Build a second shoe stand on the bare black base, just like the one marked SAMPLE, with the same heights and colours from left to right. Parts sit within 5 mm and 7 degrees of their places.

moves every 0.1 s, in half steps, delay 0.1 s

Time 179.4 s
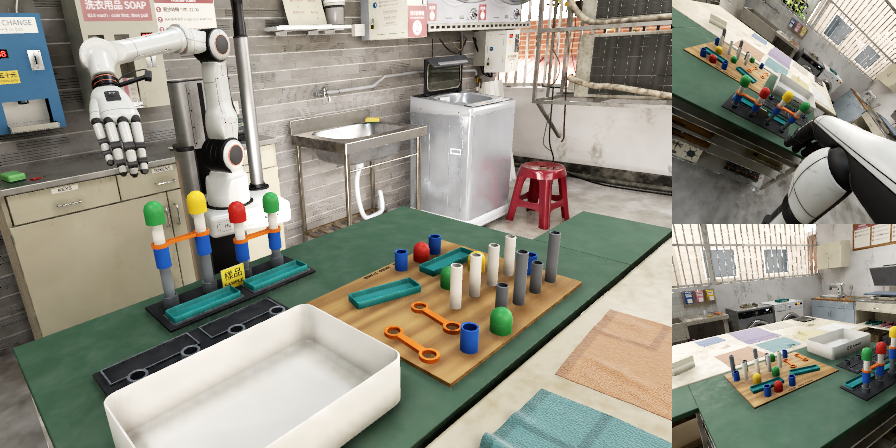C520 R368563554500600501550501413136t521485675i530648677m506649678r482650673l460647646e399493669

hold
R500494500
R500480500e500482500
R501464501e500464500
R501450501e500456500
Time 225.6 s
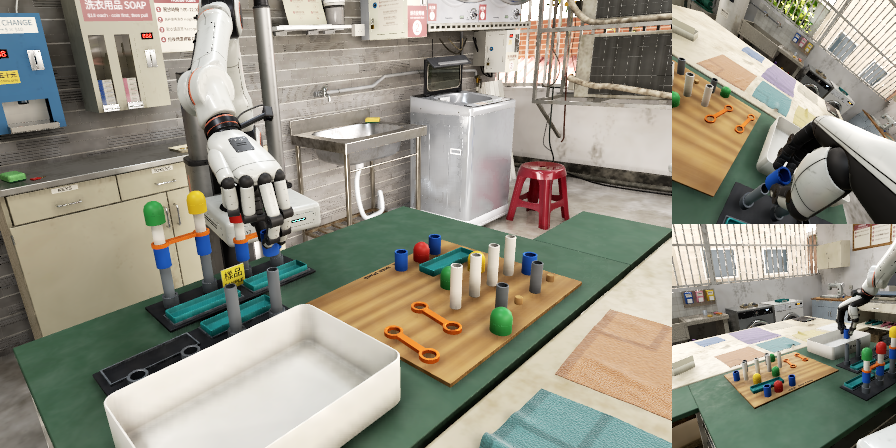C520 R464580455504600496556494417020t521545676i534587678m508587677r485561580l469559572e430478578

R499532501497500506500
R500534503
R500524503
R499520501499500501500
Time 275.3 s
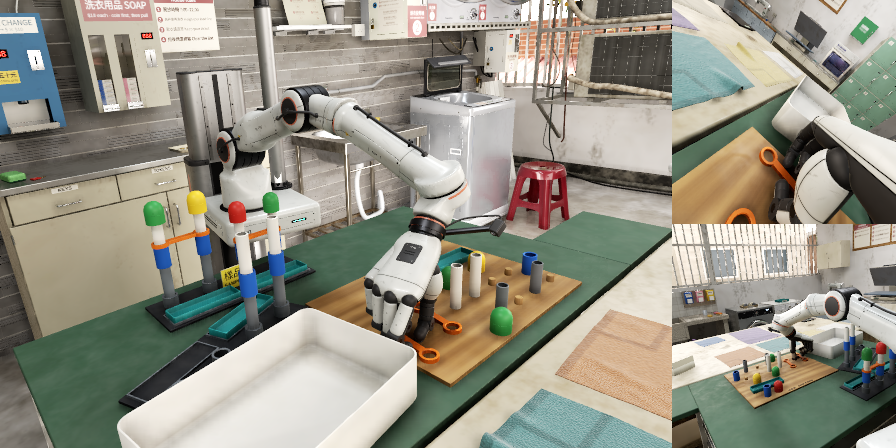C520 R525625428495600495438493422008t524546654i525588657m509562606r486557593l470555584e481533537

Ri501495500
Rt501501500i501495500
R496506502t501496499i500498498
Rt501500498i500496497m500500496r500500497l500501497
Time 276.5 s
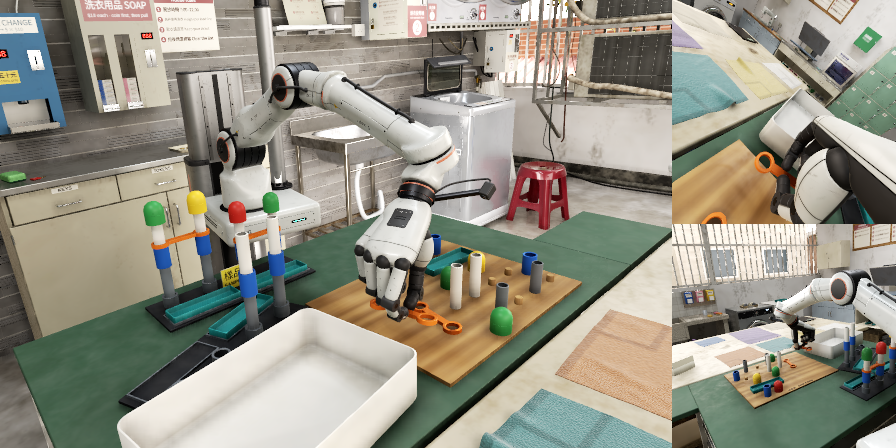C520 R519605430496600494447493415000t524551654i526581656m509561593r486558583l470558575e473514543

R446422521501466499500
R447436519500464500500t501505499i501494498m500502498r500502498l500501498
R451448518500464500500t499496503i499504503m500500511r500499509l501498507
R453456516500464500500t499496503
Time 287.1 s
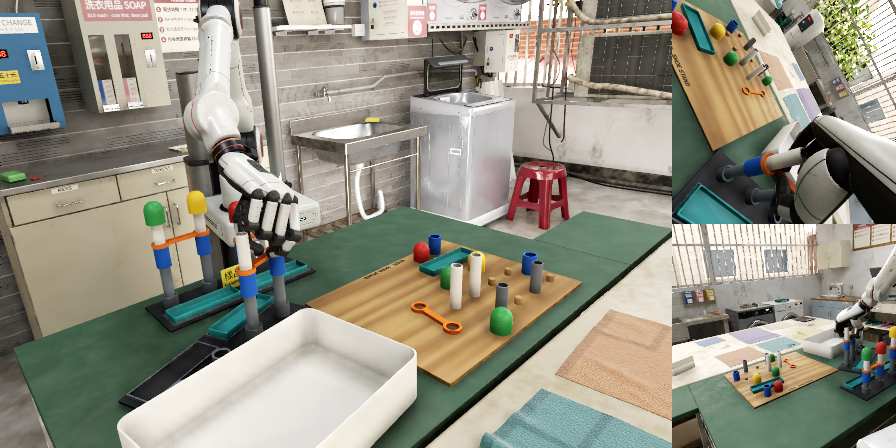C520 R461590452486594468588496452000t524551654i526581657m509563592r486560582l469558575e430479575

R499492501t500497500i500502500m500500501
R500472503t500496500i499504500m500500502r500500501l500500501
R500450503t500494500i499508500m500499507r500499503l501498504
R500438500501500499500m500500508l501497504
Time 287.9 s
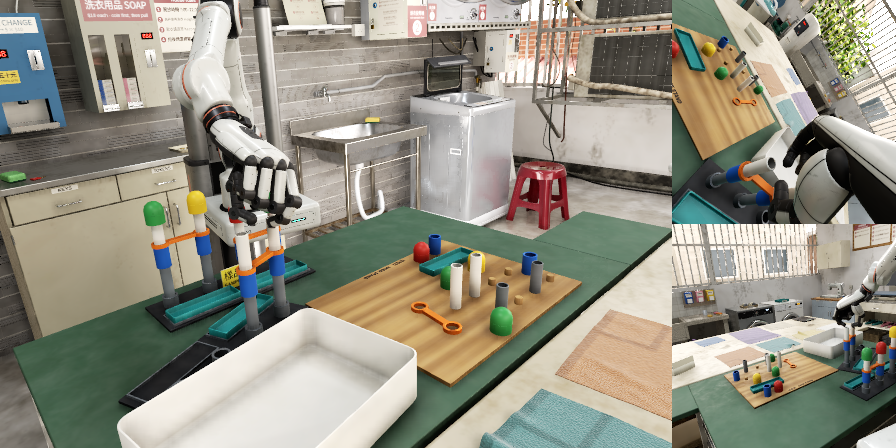C520 R461574452492597477588496452012t524543655i525590657m508562604r486555590l470554581e429479577

R496476496525498488500l500501502
R496478496522500488500r500501502
R497484497518500489500m500500501r500501502l500501502
hold
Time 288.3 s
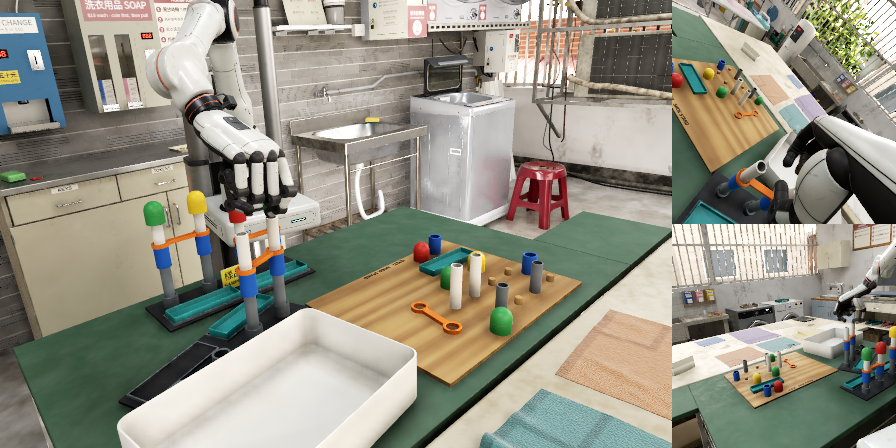C520 R461570452501600493588496452012t524543655i525590657m509562605r486556593l470555584e428481569

R500496500503500500500
hold
hold
R500498503
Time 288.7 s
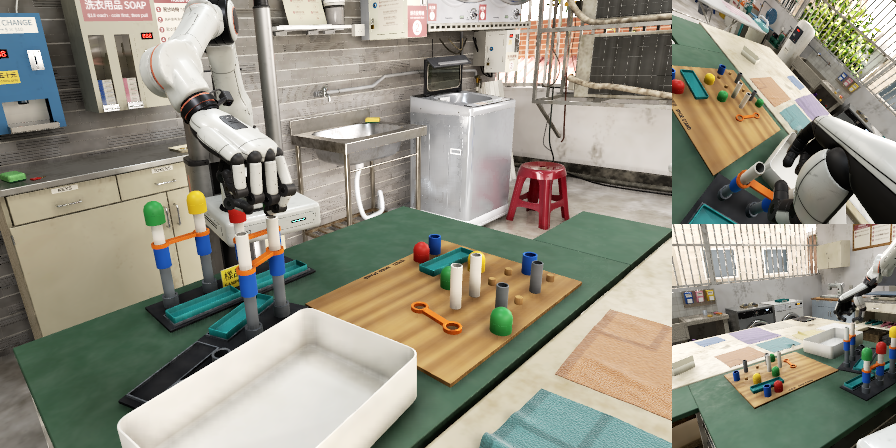C520 R461570452501600494588496452012t524543655i525590657m509562605r486557593l470555584e428482568

Rt500496506i499504506m500500506
Rt500481518i497524519m499502527
Rt501465521i504544520m497531558
Rt501450512i508545510m499577561
Rt498464503i509525501m499572537
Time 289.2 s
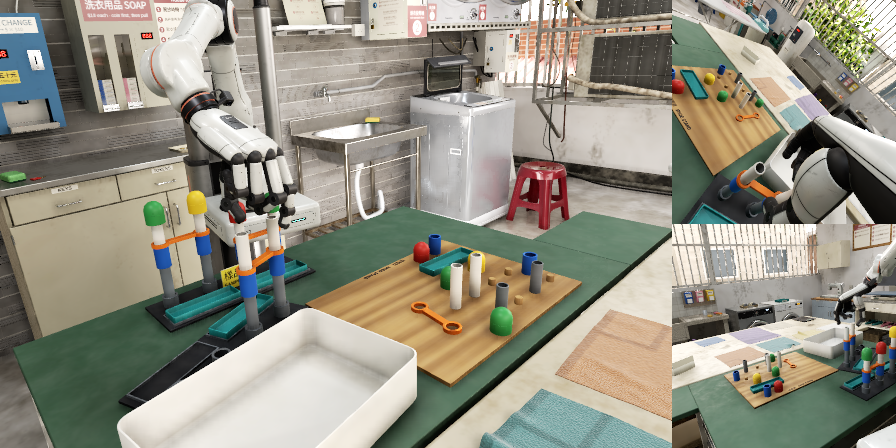C520 R461570452501600494588496452091t525504678i528636679m506597669r486557593l470555584e428482568

Rt497482498i505507500m503544509
Rt497494498i503505499m502520500
Rm502511500
hold
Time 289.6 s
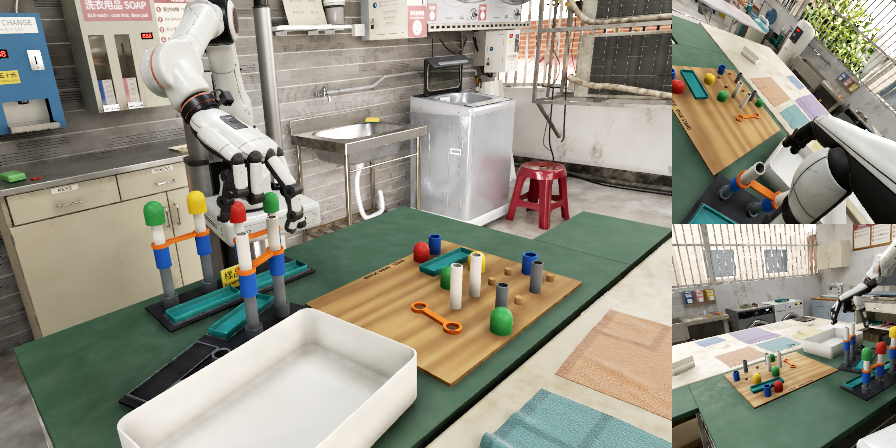C520 R461570452501600494588496452136t522485675i534647677m509647678r486557593l470555584e428482568

hold
Ri500501500
hold
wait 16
R517474511501498499500t500509502i500498500m500497500
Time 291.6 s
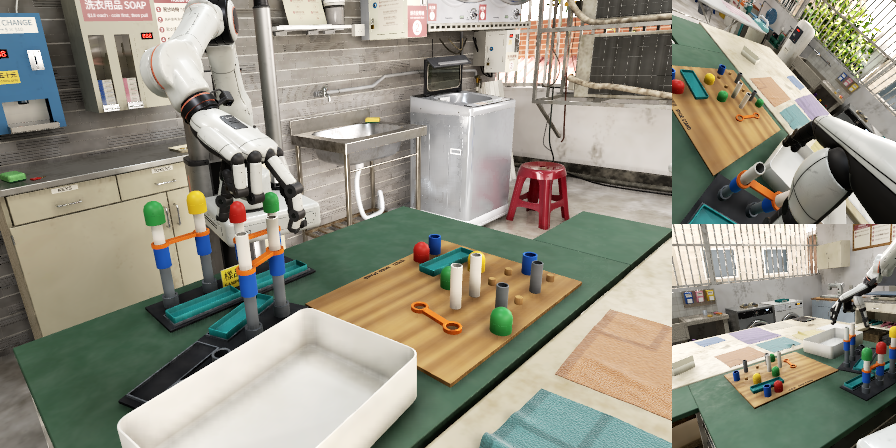C520 R461570452501600494588496452136t522484675i534647678m509649678r486557593l470555584e428482568

R541452521501496499500t500514502i500492500m500492500
R571454532500492500500t500516501i500491500m500488500
R590474541500488500500t499511500i500493499m500488500
R600490545501486499500t499510500i500492499m500488500
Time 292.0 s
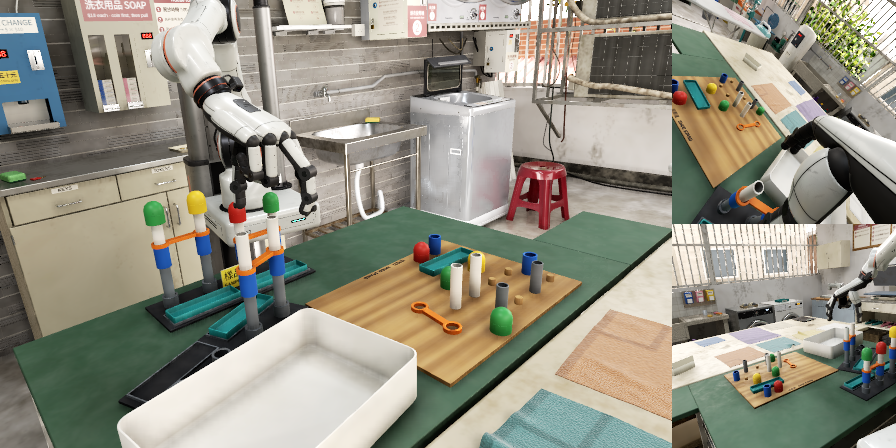C520 R473562456502600494590496456115t522500677i533636679m509638678r486557593l470555584e431480572

R602496545501484499500t500512500i500490500m500488500
R601500547501482499500t500512500i500489500m500488500
R600500545503482497500t500510500i500488500m500488500
R601502547503480497500t500509500i500489500m500488500
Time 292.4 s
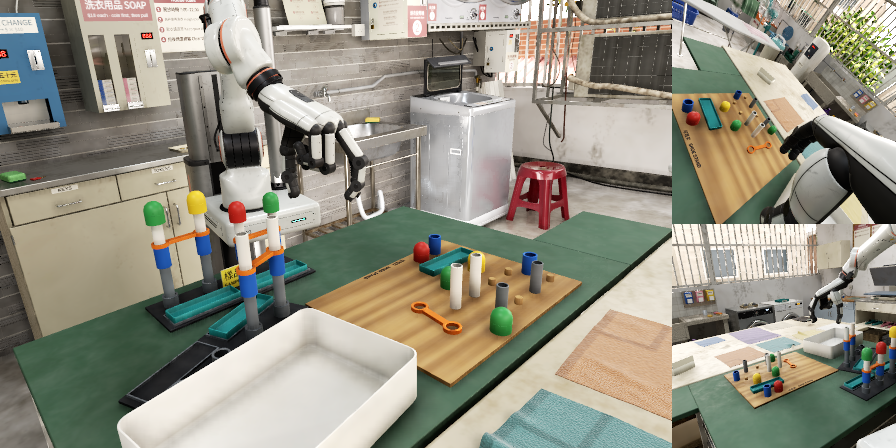C520 R495562466502600496594497467087t521514677i533623678m509622678r486557593l470555584e436480573

R602504545501480496500t500508500i500489500m500489500
R601508547501480496500t500501500i500499500m500499500
R600512545503480497500t501512498i500494499m500494498r500501497l501501498
R598516544503480497500t500502500i500496500m500497500r500500501l501500500
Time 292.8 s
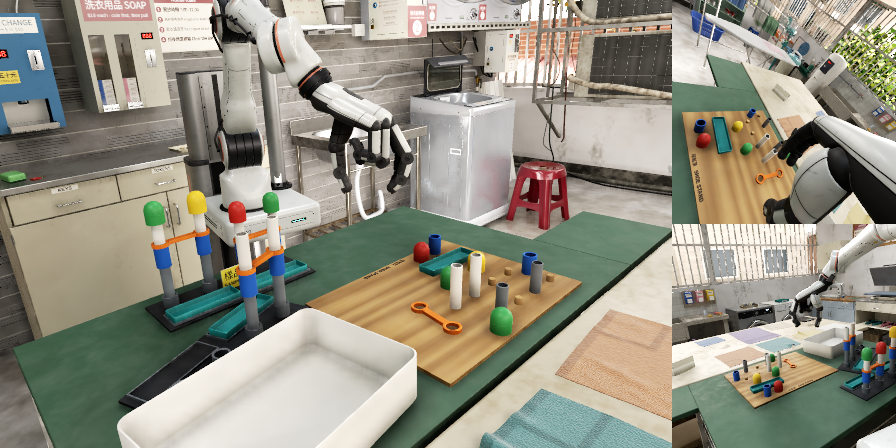C520 R517563475503600497598497482070t521522677i533613678m509612678r486557593l470555584e442482571

R598520544503480497500t500506499i500494499m500495499r499500500l500500499
R597524543501480496500t500496501i500499500m500500501r500500502l500500501
R597528543501480496500l500500501
R595536541501482496500r500500501
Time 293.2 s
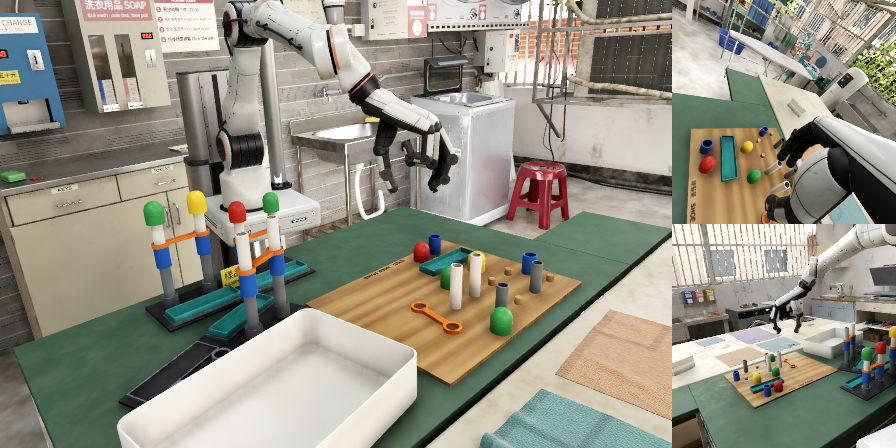C520 R539569484504600500600496497060t521526677i533608678m509608678r486557593l470556584e451486566

R591544540501486496500t500499500
R585554537501488496500
R579564535501488496500
R568578530500490497500
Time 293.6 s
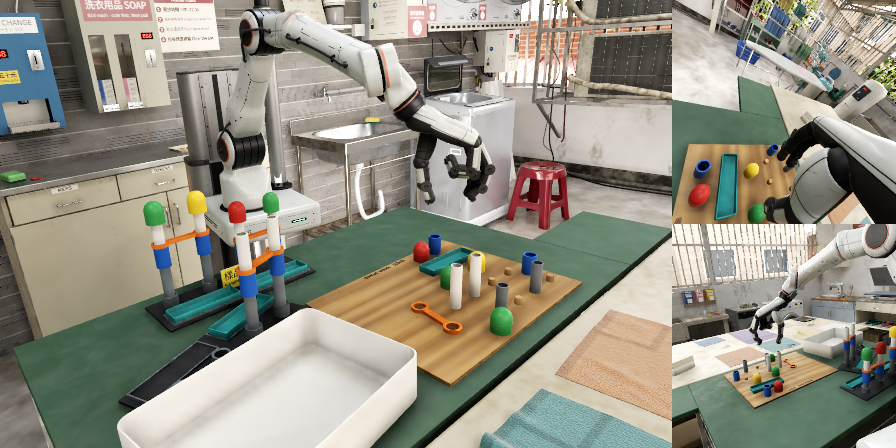C520 R560579493504600501600496508063t522524677i533608678m509609678r486557594l470555585e461492561

R555586523500494497500
R540590518
R523584510498498496500
R510570504
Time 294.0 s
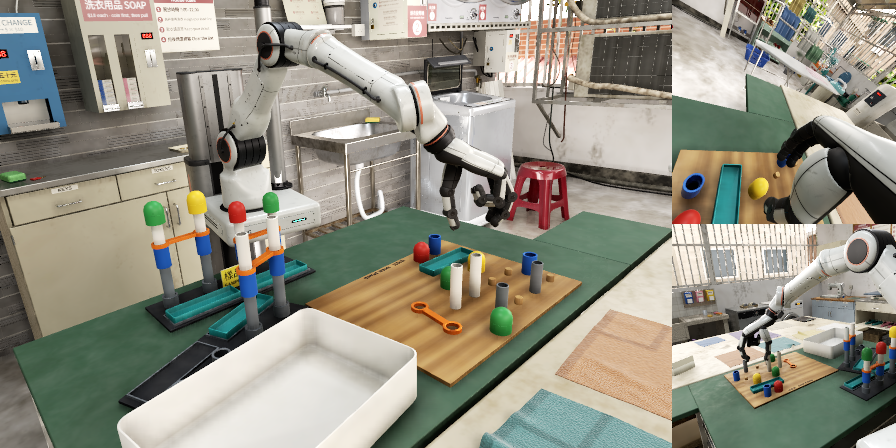C520 R571598498504600502599496512063t522524677i533608678m509609678r486557594l470555585e470499557

R501550501500500497500
R497524500
R496506499
hold
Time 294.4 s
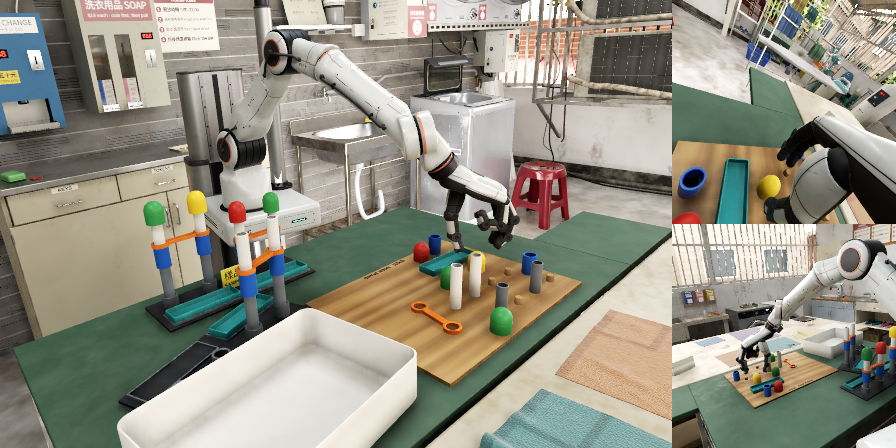C520 R572607498505600502599495513063t522524677i533608678m509609678r486557594l470555585e471501556

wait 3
R497498500
hold
hold
R496520499t500506500i500495500m500494500
R494542500t500512500i500490500m500489500
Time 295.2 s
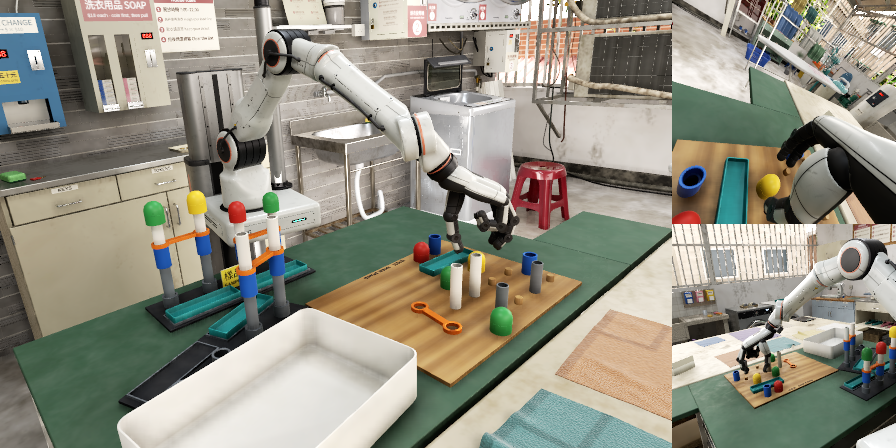C520 R572607498505600502599494513062t522524677i533608678m509608678r486557594l470555585e472502555

R494550500t500512500i500489500m500488500
R497538500t500511500i500489500m500489500
R497520500t500506499i500497500m500497499r500500499l500500499
Rt499500500m500498500r500501500l501500500
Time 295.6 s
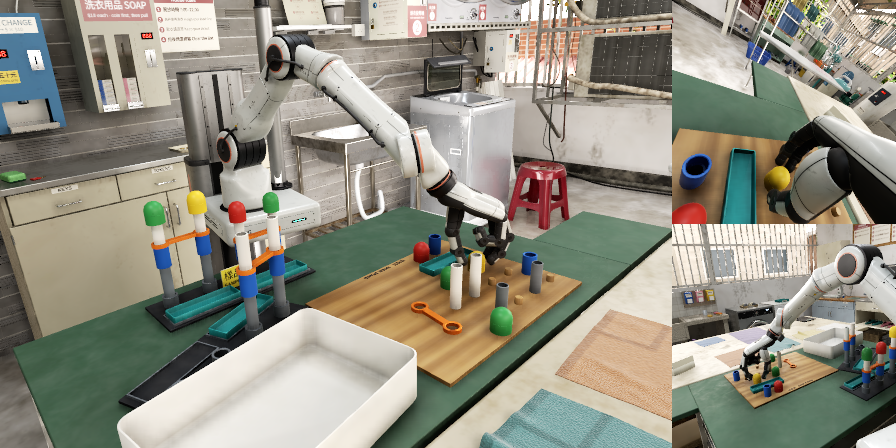C520 R571617498505600502599495513034t522539677i533594678m509594678r486557594l470555585e473505553

Rt500502499i500498499m500498499
Rt501514497i499492499m500492498r500501497l500500498
Rt502525493i499487497m500488496r500500496l500500496
Rt502524493m500488496r500500496l501500496
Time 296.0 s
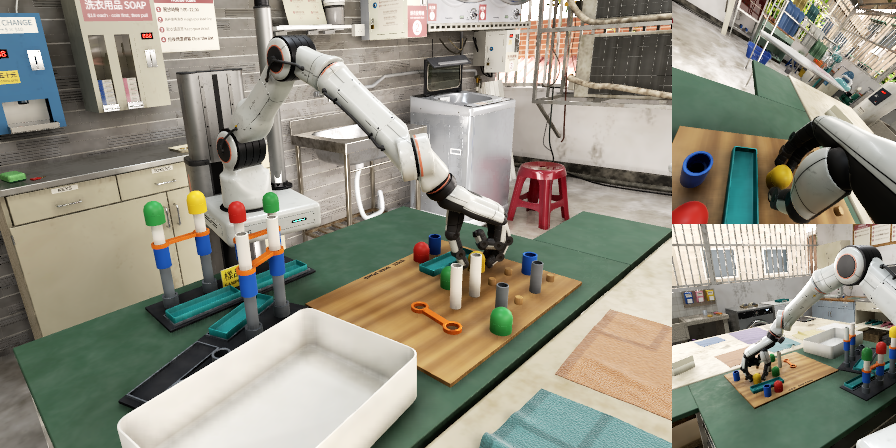C520 R572617498505600502599495513030t522541676i533593678m509592677r486558592l470556583e473505553

Rt502522494m499488496r500500496l501501496
R497494500t501519495m499489496r500500496l501501496
R490474496t501517496i498491498m499490497r500501496
R478450491t501515496i499492498m500491497r500501496l500501497
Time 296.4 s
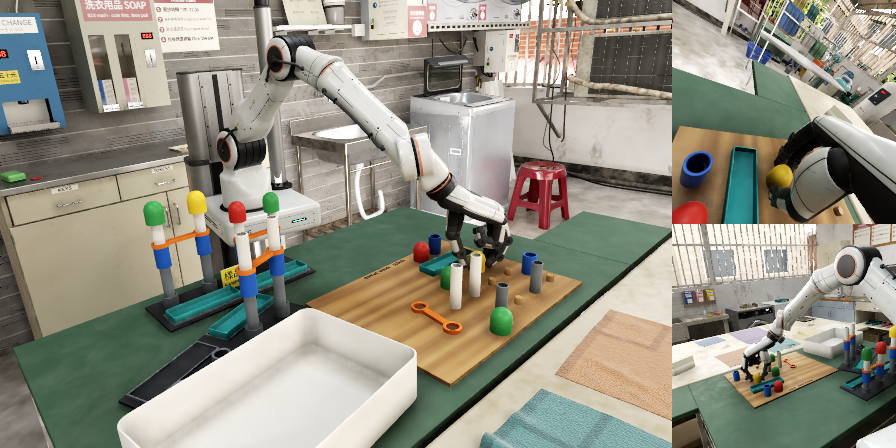C520 R571617498505600502599495513029t522542676i534592678m509592678r486557586l470557578e473504554

R454438479501504499500t501514496i499493498m500492497r499501496l500501497
R429438468500510500500t501511497i499494499m500494498r499501496l500501497
R416444461501512501500t501510498i499495499l500501497
R412450460501512501500t501509498i499496499m500495498r500502498l500501498
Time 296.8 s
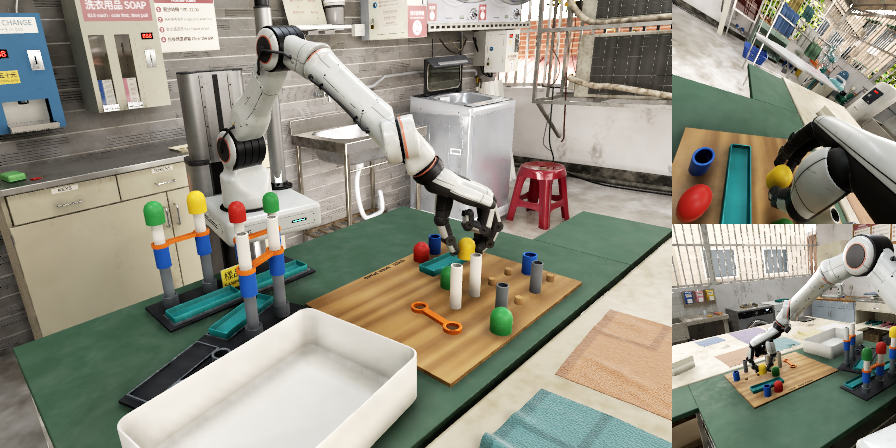C520 R560604492506600501599494508030t522541676i534592678m509592678r486559582l469558574e463496557

R410456459501514501500t500508498r500502498l500501499
R410456459501516501500t500508498
R410456459500516503500r499501499
R409456457500518503500
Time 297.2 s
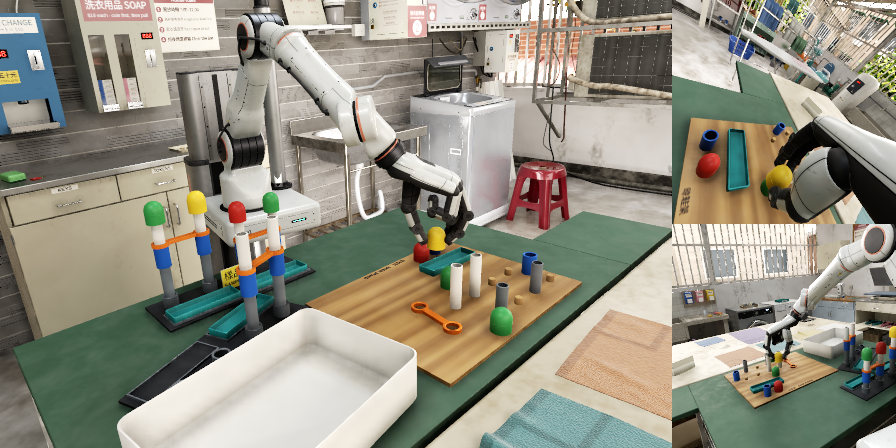C520 R541594483507600501600493497030t522540676i533592678m509592678r486560580l469559572e452489560

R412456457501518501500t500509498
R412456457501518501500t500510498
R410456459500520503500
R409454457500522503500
